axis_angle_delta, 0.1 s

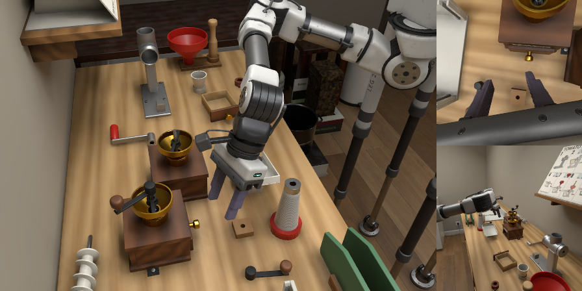R 801 101 119, 38 8 -92, 8 -100 -6, 53. Camera 1043 549 714, -35 -67 -66, -89 46 0

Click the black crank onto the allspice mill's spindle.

position: -0.2 2.4 -0.8; rotation: 0.06 -0.21 0.98 16.4; gripper: 5.0
